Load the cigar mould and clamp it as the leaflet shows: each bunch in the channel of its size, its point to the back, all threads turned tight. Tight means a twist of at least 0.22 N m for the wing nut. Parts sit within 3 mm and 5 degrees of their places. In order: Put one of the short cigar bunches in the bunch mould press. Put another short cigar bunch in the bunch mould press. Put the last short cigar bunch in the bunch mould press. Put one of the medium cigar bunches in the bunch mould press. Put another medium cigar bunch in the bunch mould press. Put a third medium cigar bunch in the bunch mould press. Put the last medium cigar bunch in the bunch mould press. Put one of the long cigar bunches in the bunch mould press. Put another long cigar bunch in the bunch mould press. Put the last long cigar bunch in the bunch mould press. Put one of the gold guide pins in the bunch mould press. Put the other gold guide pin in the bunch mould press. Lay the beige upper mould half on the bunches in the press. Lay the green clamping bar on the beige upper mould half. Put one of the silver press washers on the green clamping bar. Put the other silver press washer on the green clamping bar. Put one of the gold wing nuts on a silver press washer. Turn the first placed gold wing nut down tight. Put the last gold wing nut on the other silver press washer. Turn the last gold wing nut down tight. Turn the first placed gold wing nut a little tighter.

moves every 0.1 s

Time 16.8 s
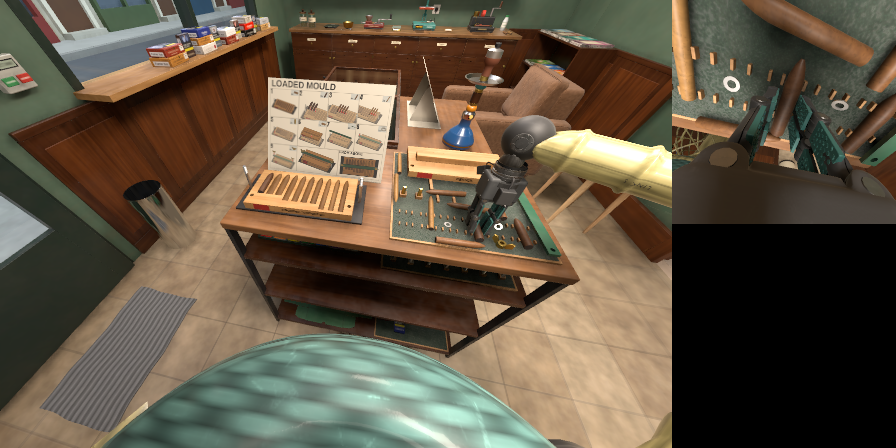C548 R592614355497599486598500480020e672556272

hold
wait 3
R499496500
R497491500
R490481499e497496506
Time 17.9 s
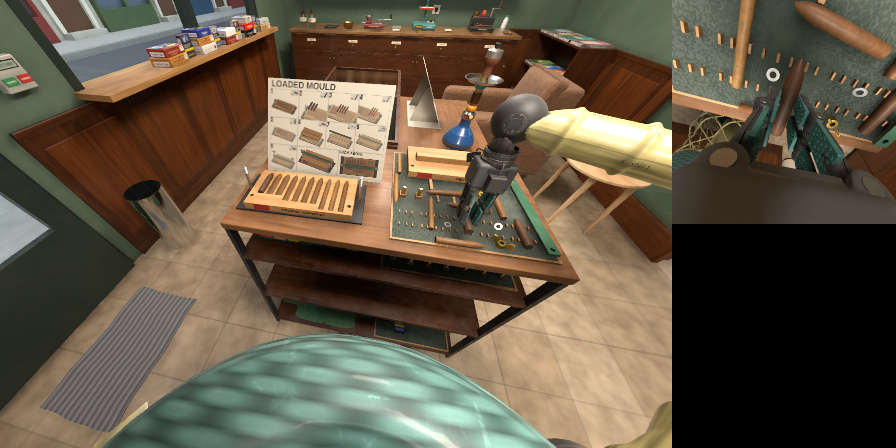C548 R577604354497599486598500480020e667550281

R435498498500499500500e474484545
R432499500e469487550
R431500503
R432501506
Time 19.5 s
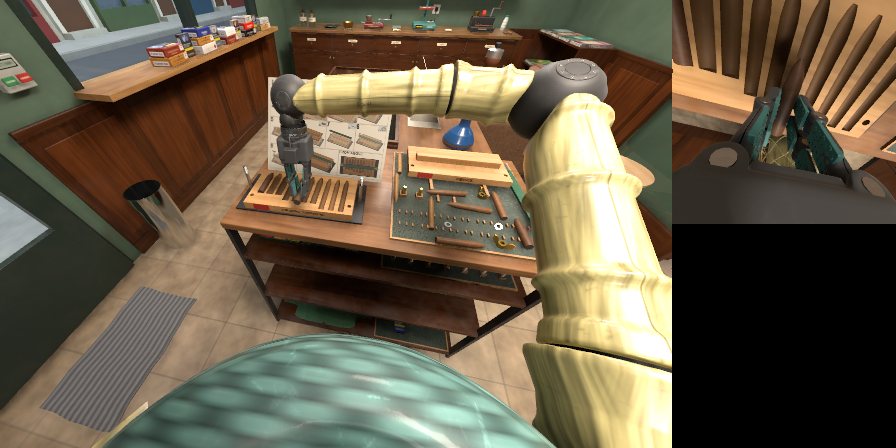C548 R466603382499599485598498482020e579535351

R448501537501500501500
R458501533
R469500526
R482500516
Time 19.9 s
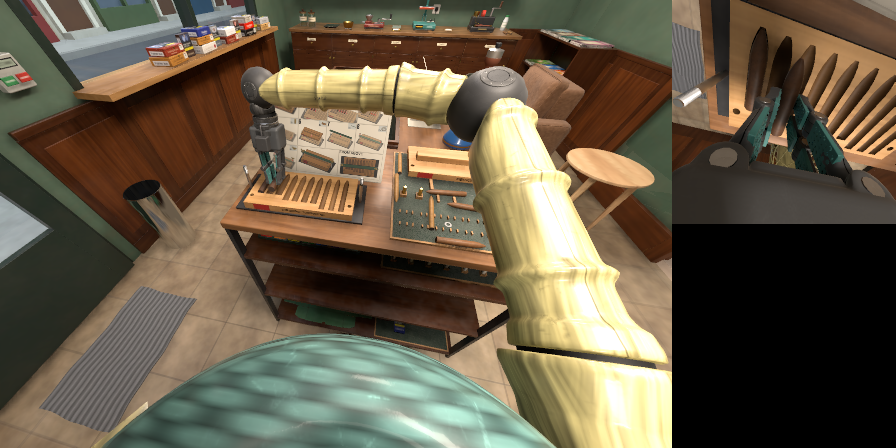C548 R447603396499599485598499482020e558539356

R491500509
hold
hold
hold
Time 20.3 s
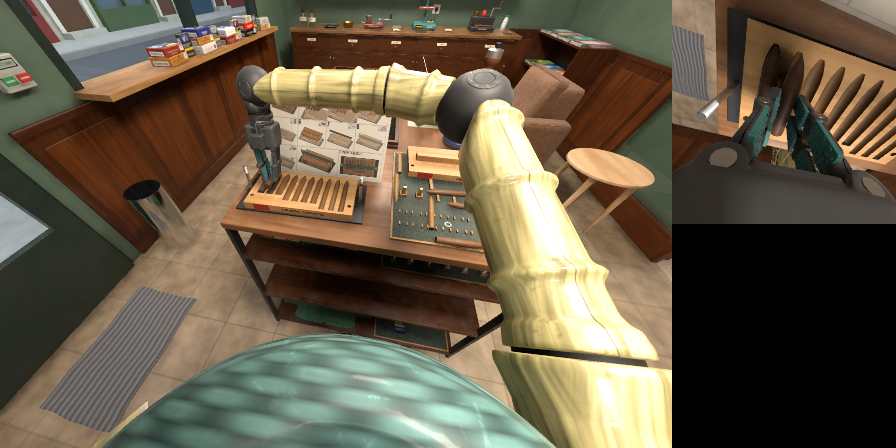C548 R445603399498599486598499482020e555539356

hold
hold
hold
R501500500
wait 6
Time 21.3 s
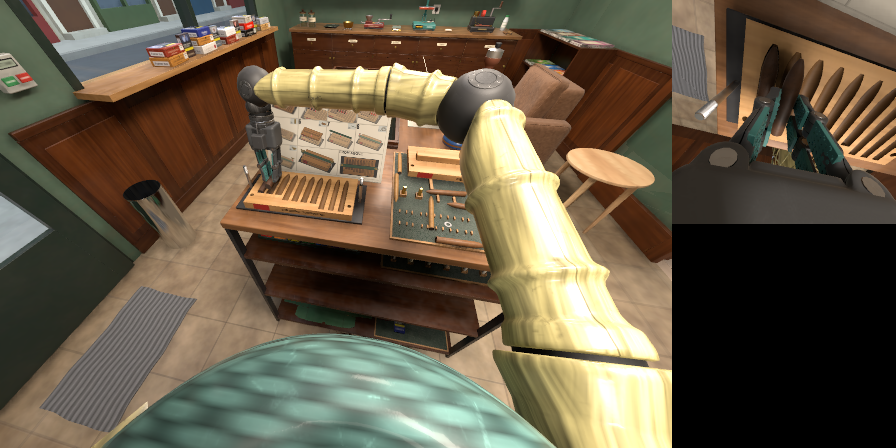C548 R445603399498599487598499482020e555539356

R499503499500499500500
R499506499
R500509500499500500500
R500510500
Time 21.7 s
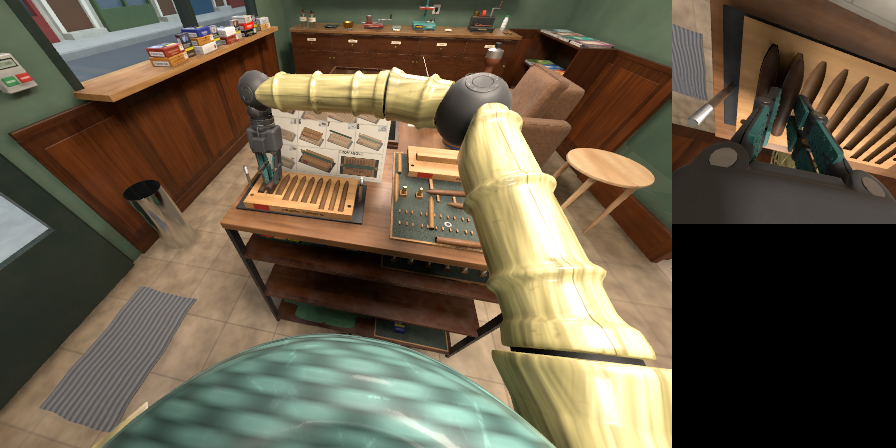C548 R445606399498599486599499483020e555541356

R500508500
R500505500500500500504
hold
hold
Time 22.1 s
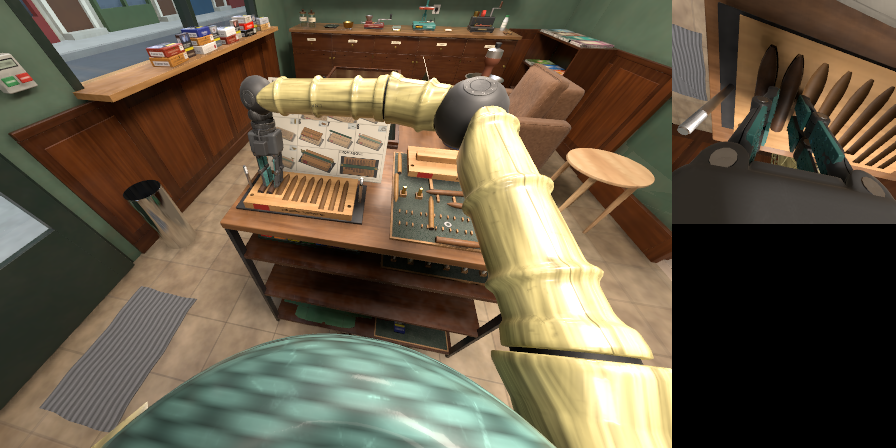C548 R445608399498599486599499483024e555542357

hold
hold
hold
R500497499
R502492499
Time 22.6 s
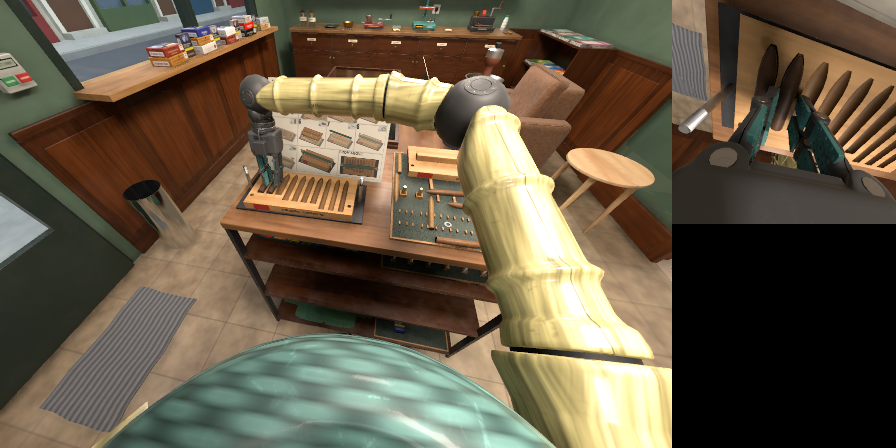C548 R445607398498599485599499483024e555542357

R508484496
R516479492
R530482487
R542490481
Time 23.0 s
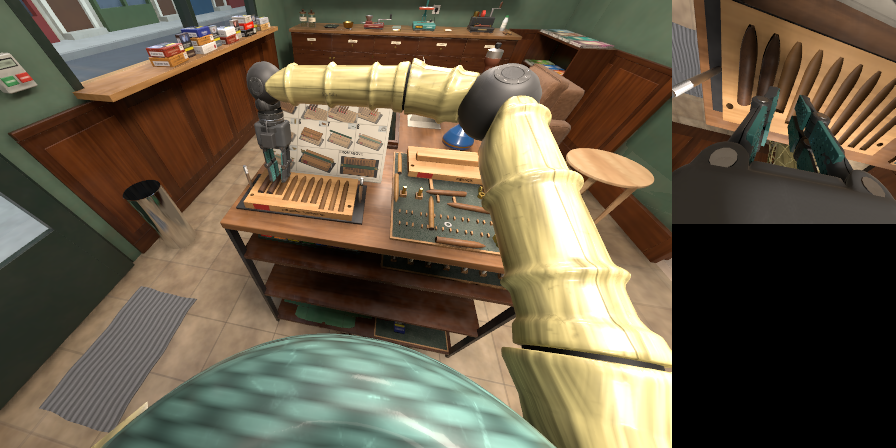C548 R455600394498599486599499483024e564537355

R553495478500500500500
R558498475
R562500475
R563501476499500500518
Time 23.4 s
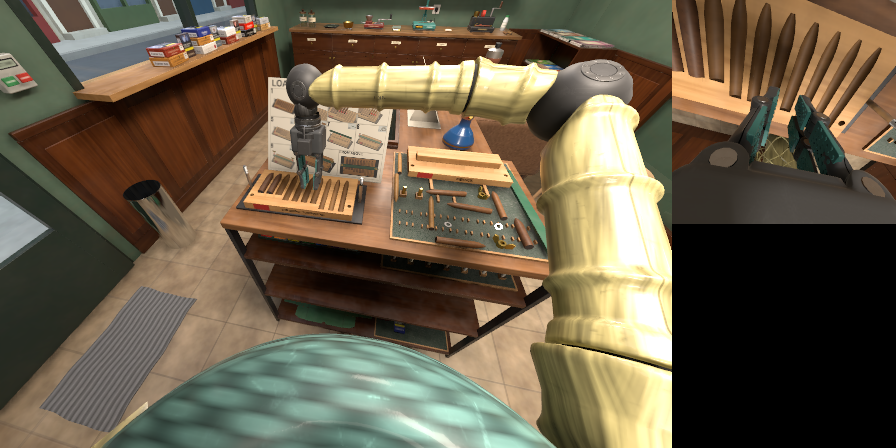C548 R480599383497599487598500483024e590535348

R563500477
R563500477
R563500478499500499500
R564501480
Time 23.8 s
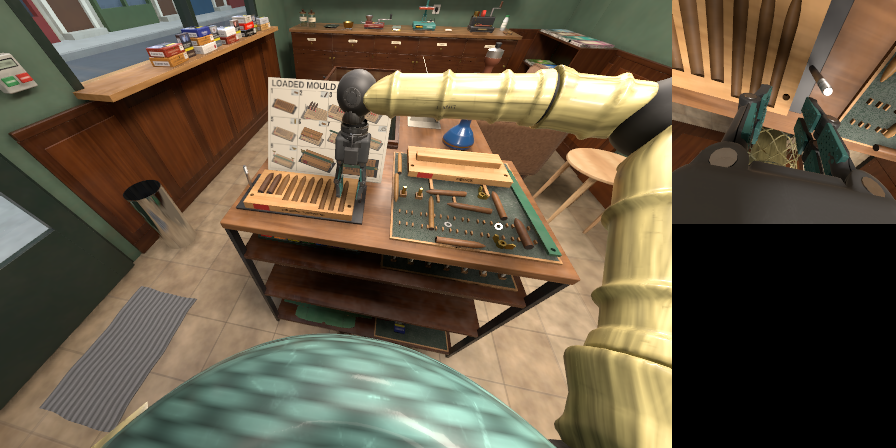C548 R508599373497599487598501483042e617535336

R565500481
R564500481e553509460
R564500482500501499500e551511457
R565501484e547511455
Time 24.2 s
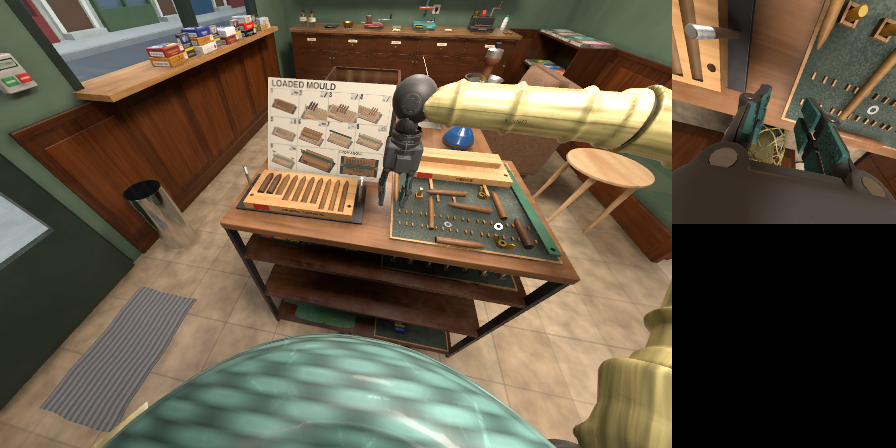C548 R536599365497599487598501482042e640539317

R565500485e544512453
R565500485e541513451
R565501486e537513450
R566501487e534515449
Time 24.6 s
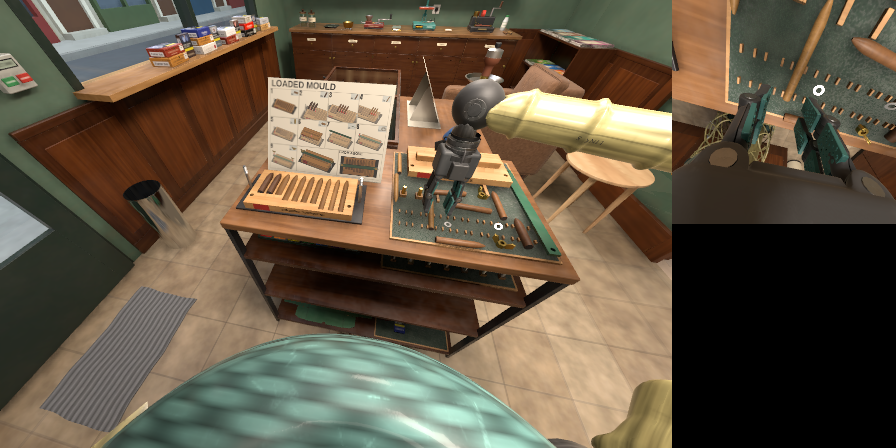C548 R564600359497599487598501482042e659545295

R566500488e530517450
R566501489499501499500e526517451
R566502490e522516452
R566503491e519518454
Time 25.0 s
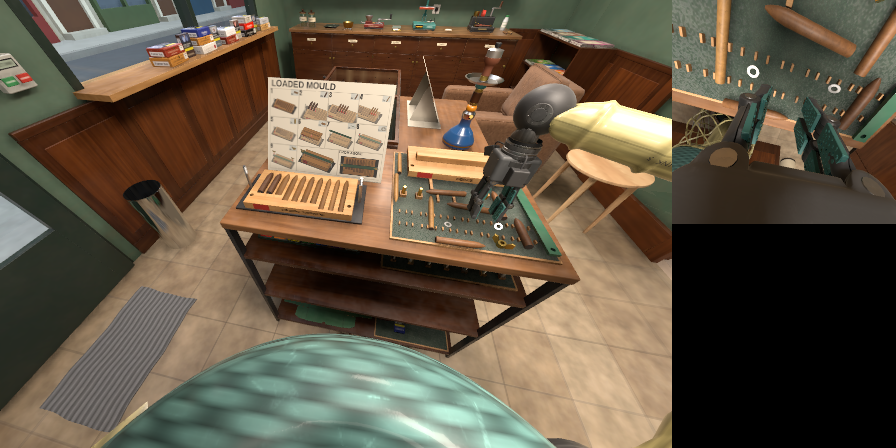C548 R589600355496599487598501481042e671552273

R565503492
R562504494
R552504495
R540504496
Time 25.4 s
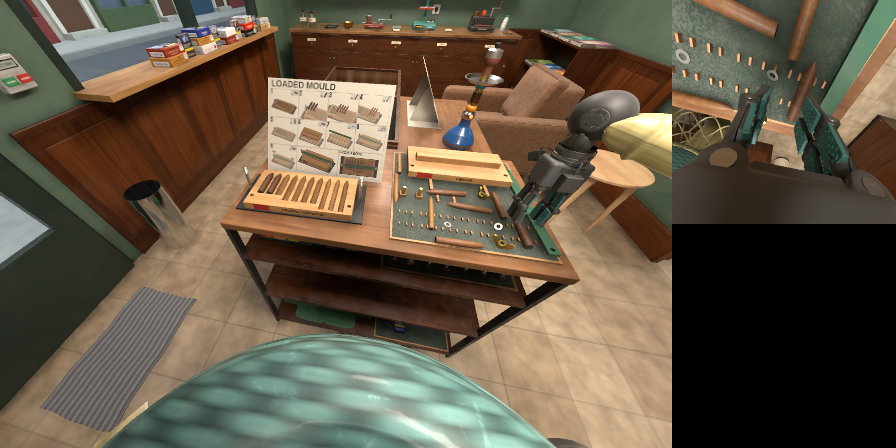C548 R615602352496599487598502481042e677559256

R524502498
R511501500
R503500500
hold
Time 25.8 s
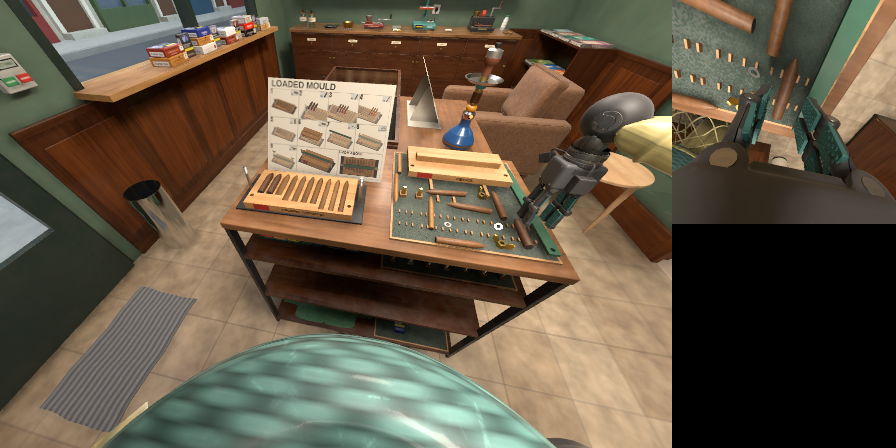C548 R622602351497599487598501481042e678560252

R500500500
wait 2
R499499500
hold
R498498501
hold
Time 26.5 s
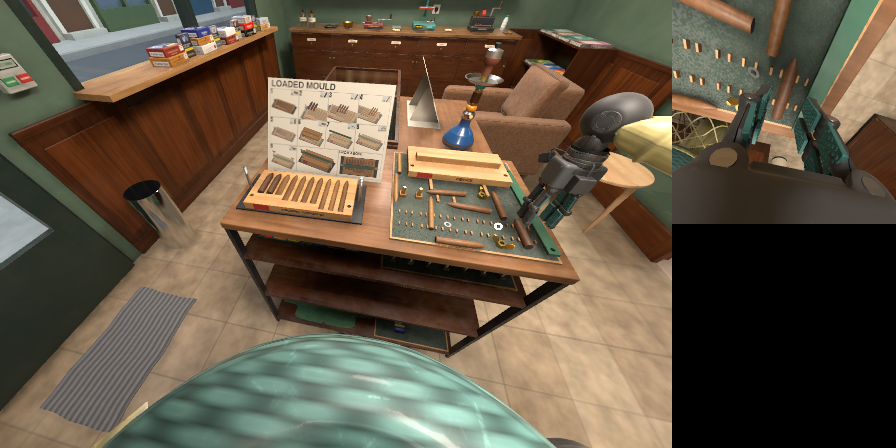C548 R622602351497599487598501481042e677560253

hold
hold
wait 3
R499506498500501499488
R498514496
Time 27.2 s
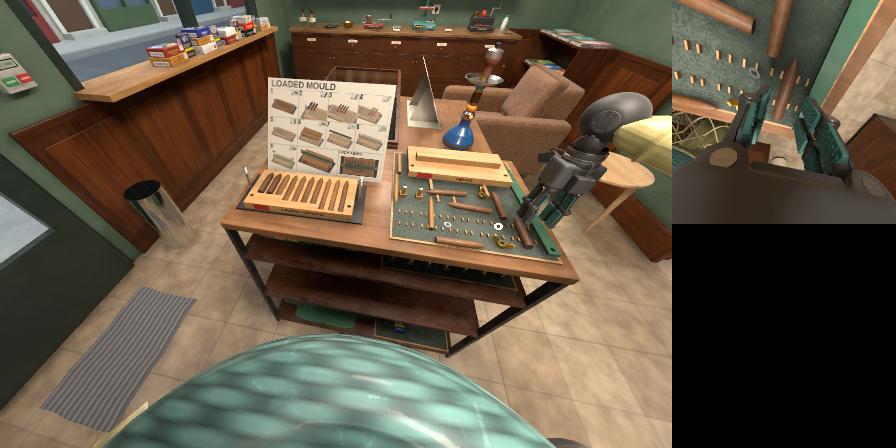C548 R622603351497599487598500480042e678560252

R498522494
R498526494
R499521496
R499511498
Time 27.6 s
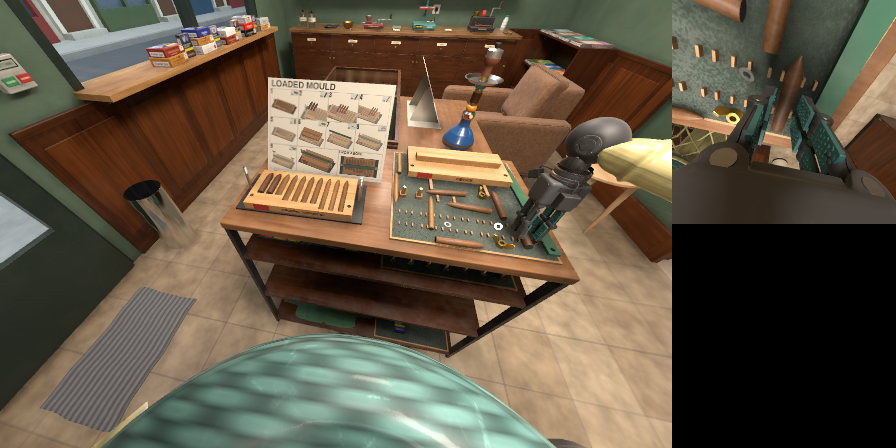C548 R621613349498599487598500480030e678563250

R499504499
hold
hold
R499499500499500500487
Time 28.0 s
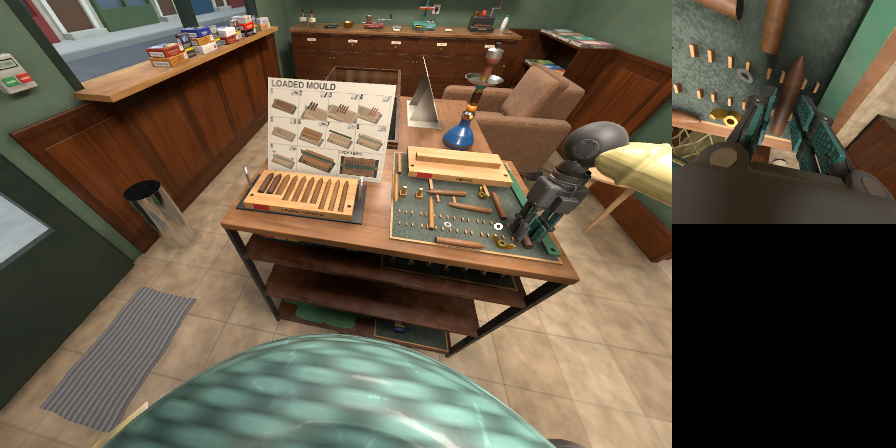C548 R621614349498599487598500480030e678563250

hold
R500500500500500500500
R500500500
hold
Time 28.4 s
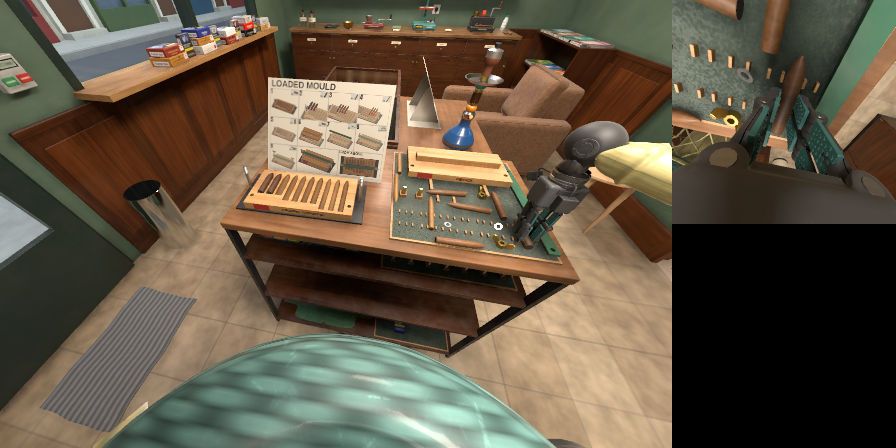C548 R621614349497599486598500480020e678563250

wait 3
R500501500
hold
hold
R499497500
R498492500
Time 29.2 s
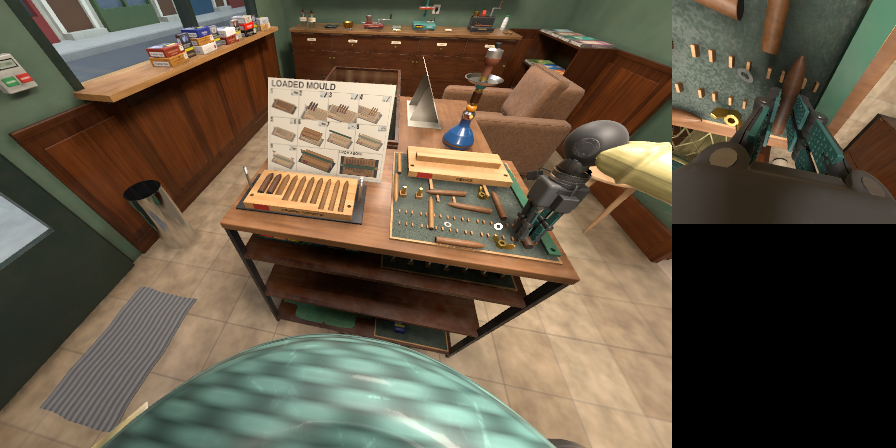C548 R621614349497599486598500480020e678563250

R491482500
R482475501
R467477502e496491518
R453484503e493489528
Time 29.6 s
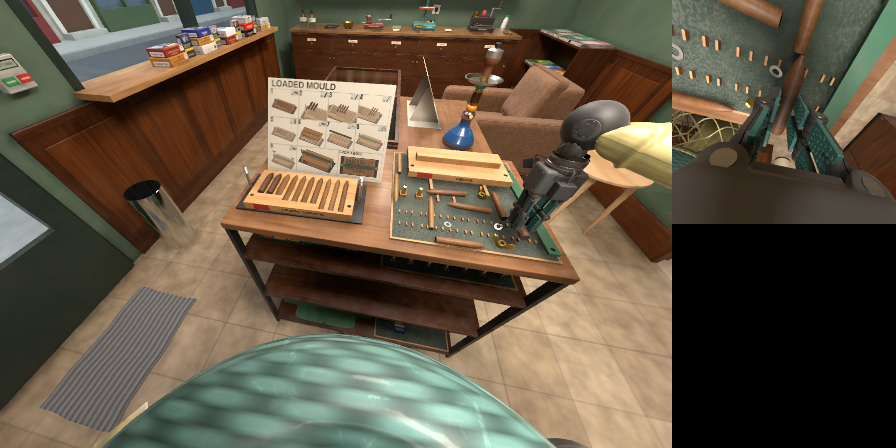C548 R613605349497599487598500480020e677560255

R443492504e490486536
R436497505e487484541
R433500505500499501500e484483544
R433500505e481484546
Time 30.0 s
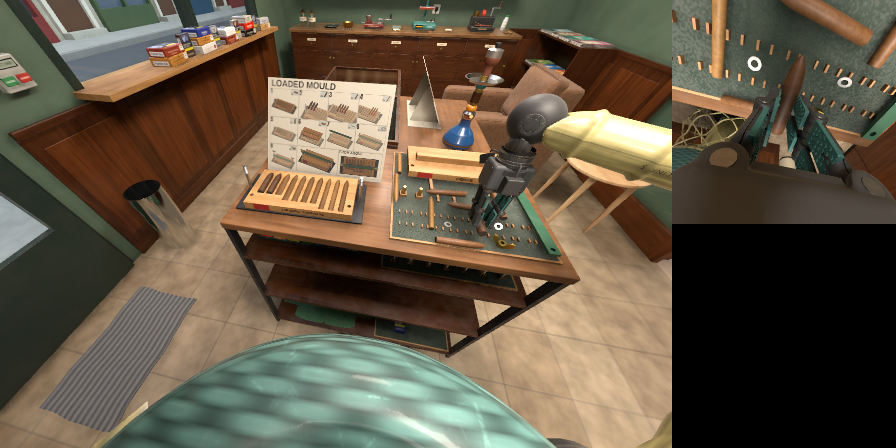C548 R584603351498599486598499481020e671553273

R433499506e477484549
R433500507e473485551
R433500508e469486552
R433500509
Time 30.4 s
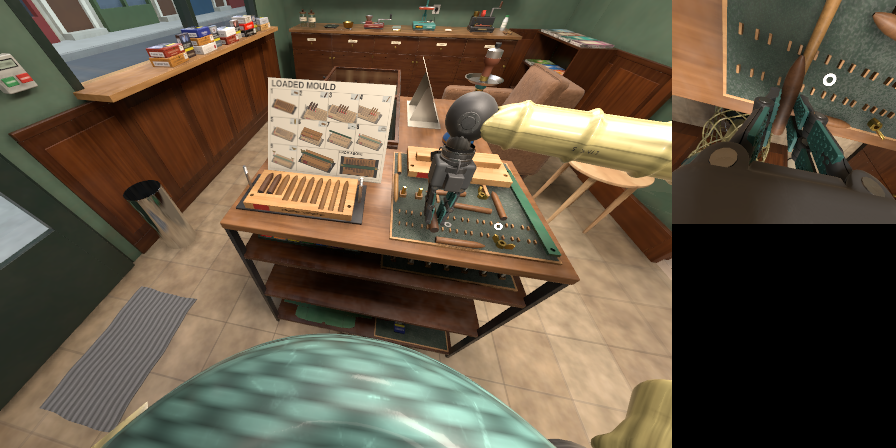C548 R555603354499599486598499481020e659546296

R434500509
R434500510501499501500
R434500511
R433500512e451493547
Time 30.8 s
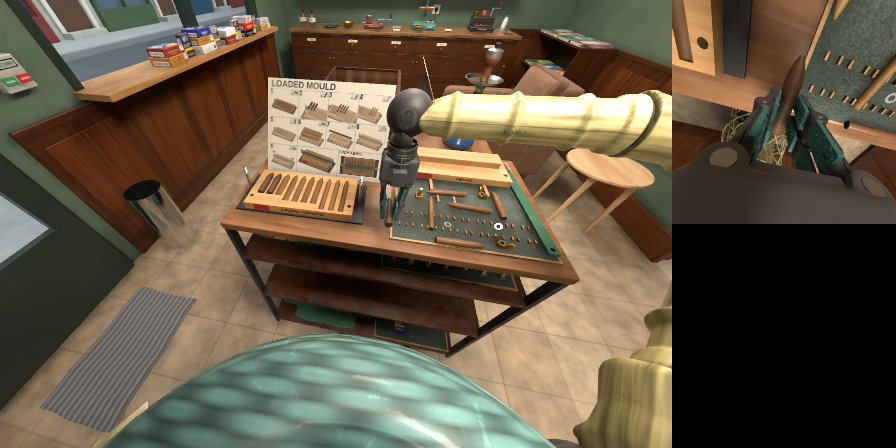C548 R526603359499599486598498482020e640539317

R433500514e448495545
R435500515
R435500516
R436500518
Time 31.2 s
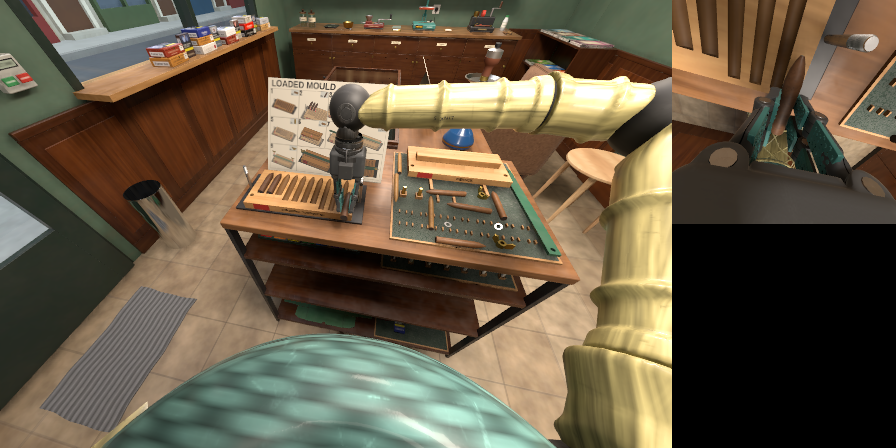C548 R498603365499599486598498482020e616535336

R437500522
R438500525
R439500528
R442500531500499501500
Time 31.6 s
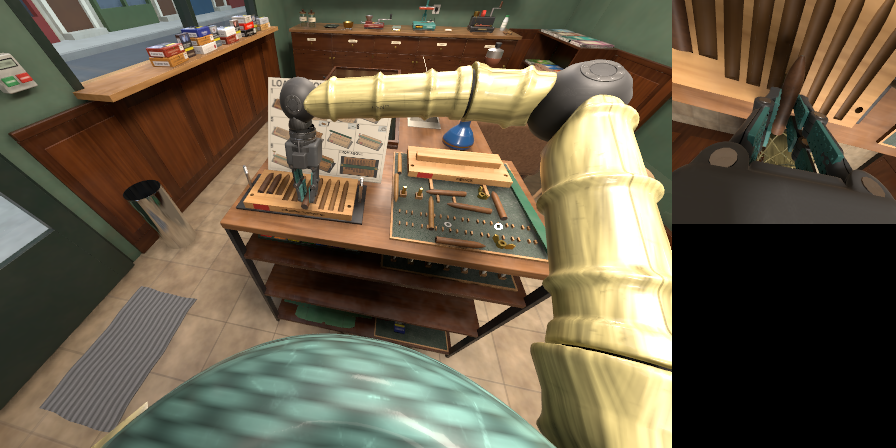C548 R472603377499599485598498482020e590535348

R447500536
R454501540501500501500
R466501537
R478501531
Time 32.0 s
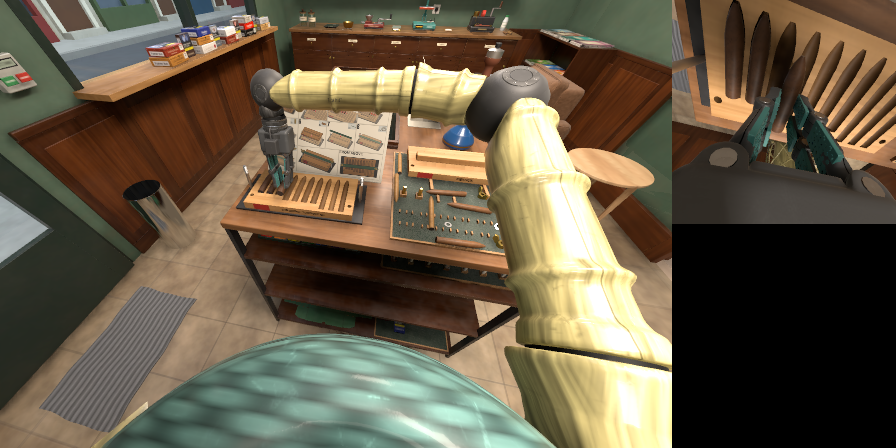C548 R455603391499599485598499483020e567538355

R488500521
R495500511
R499500505
hold
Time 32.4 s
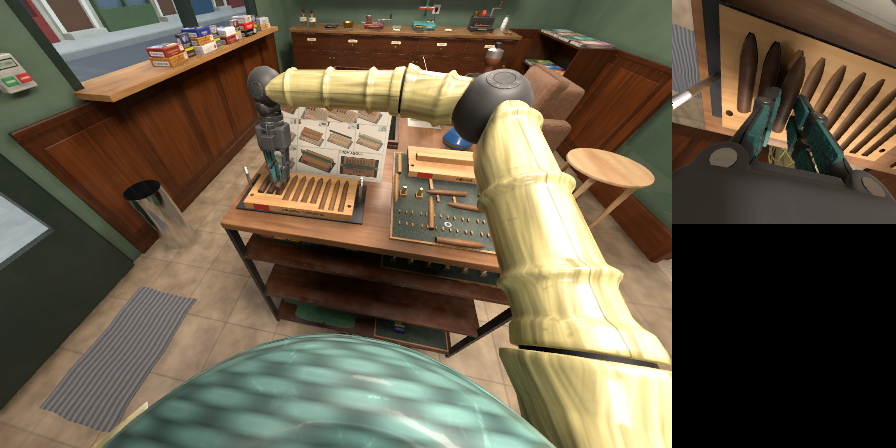C548 R452603397498599486598499483020e562539356

hold
hold
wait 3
R501500499
hold
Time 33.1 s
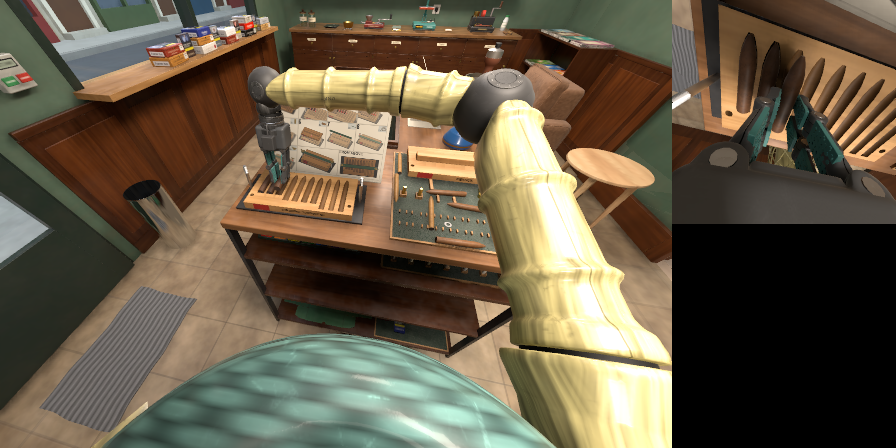C548 R452603397498599486598499483020e562539356

hold
hold
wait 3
R499502500
R499505500
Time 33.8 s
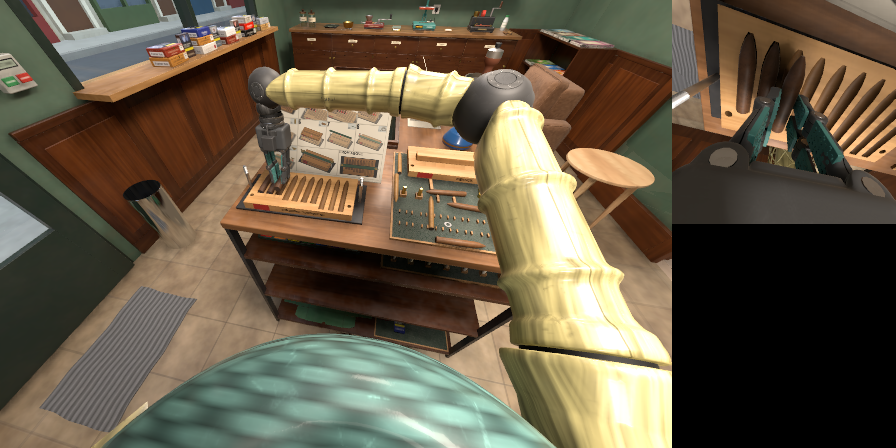C548 R452603397498599486598499483020e562539356

R500509500
R500511500
R500508500
R500505500500500500504
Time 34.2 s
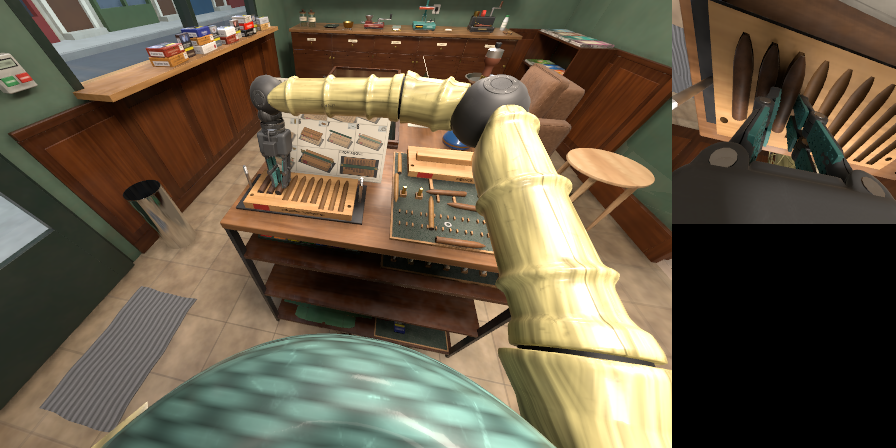C548 R452608397498599486598499483020e562541356

hold
hold
hold
hold
hold
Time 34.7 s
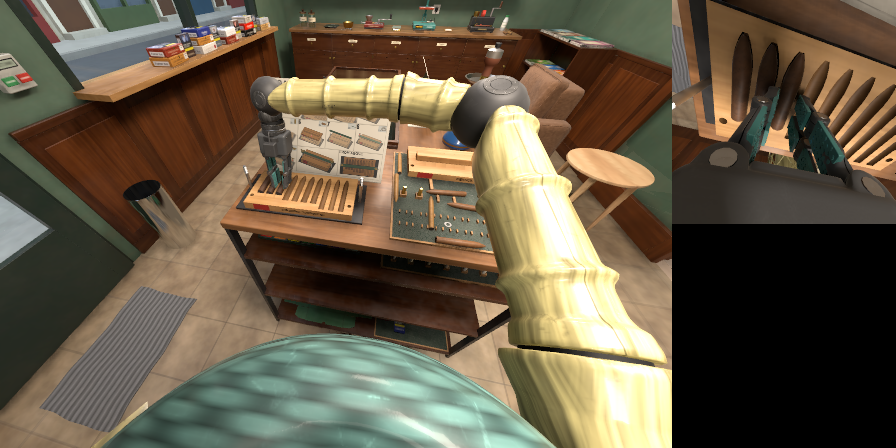C548 R452608397498599486598499483024e562542356

R500497500
R502494499
R506488495500502500500
R513485490501506500500
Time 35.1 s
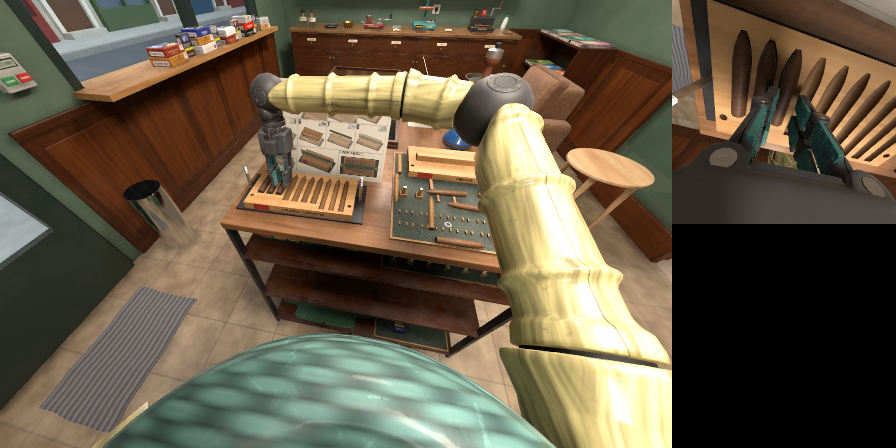C548 R453605396498599486598499482024e564540355

R525487482501511500500
R535493474501514500500
R545497469501518500500
R551499465501521500518
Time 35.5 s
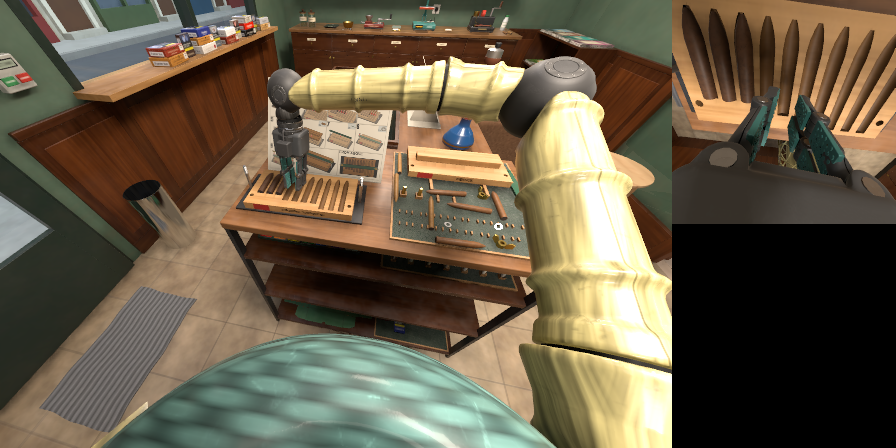C548 R468602385495599489592500461024e583534350

R554499465501521499500
R556500467501521499500
R556500469501522499500
R558500470500522498500
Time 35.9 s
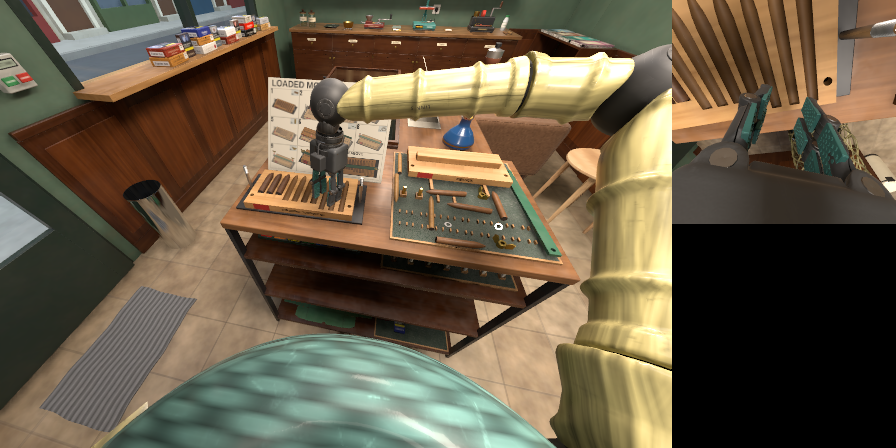C548 R489602372493600494578501437042e609527337

R559500471500522498500
R560500473500522498500
R560500475500521498500
R561500476500522498500e551503454
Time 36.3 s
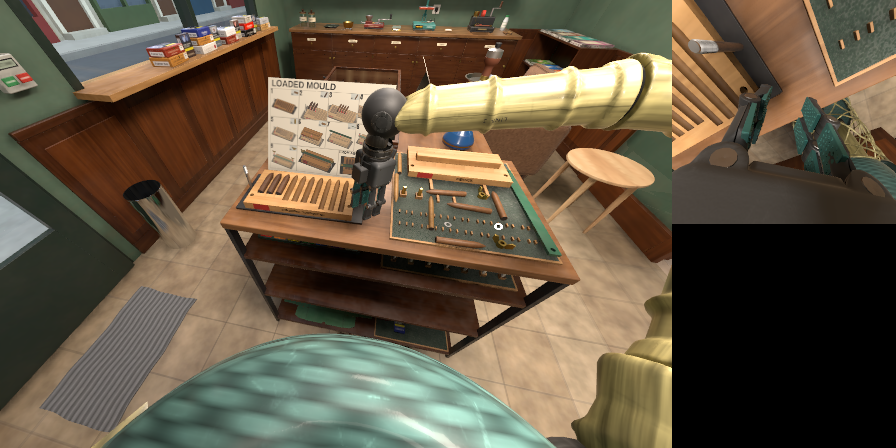C548 R514602360494600497553501415042e632524319

R561500478500522498500
R562501480500522497500
R563501481500522497500
R563500482499521497500
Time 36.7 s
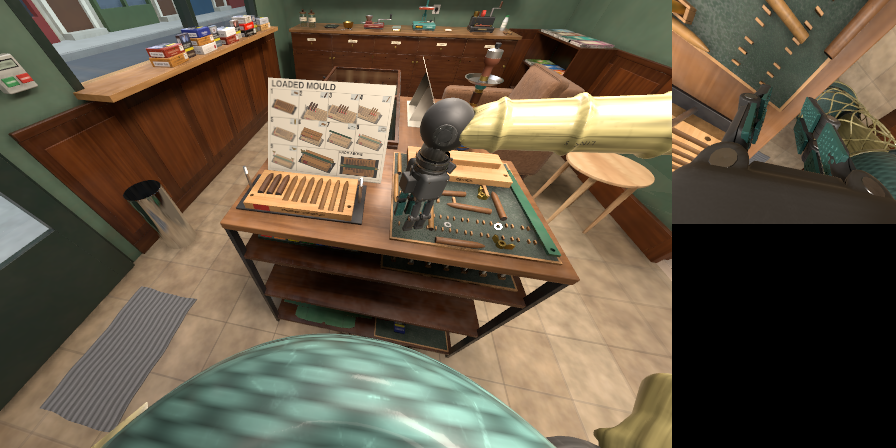C548 R544602350496600500518501402042e653528296

R562501484499521497500e538520446
R559502487499520497500
R549502491499517498500
R536501493500513498500
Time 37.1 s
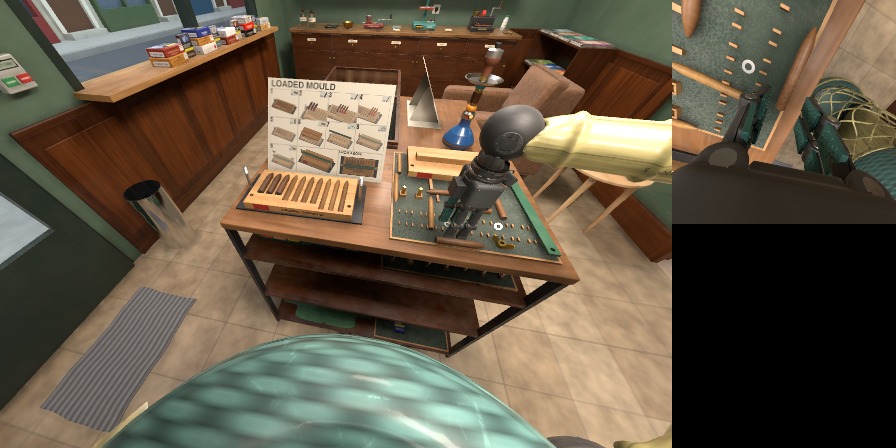C548 R569603344498600500489500401042e667537273

R522500496500508498500
R511500499499504498500
R504500500
hold
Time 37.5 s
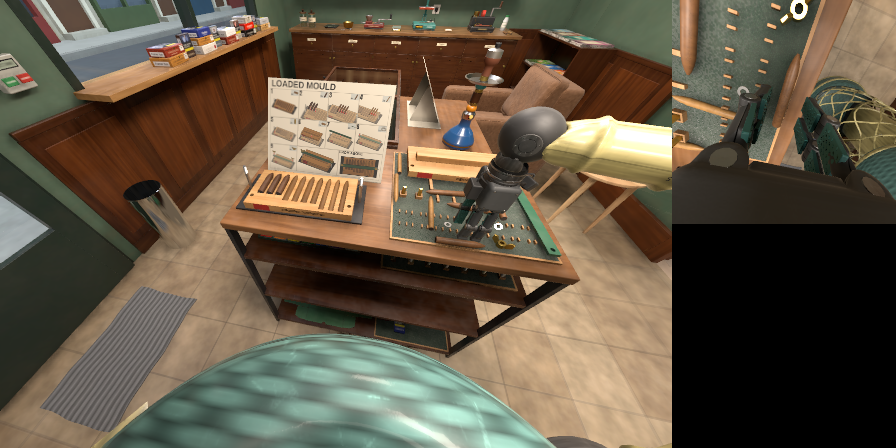C548 R575603343499600500481500402042e670539268

hold
hold
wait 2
R499500501
hold
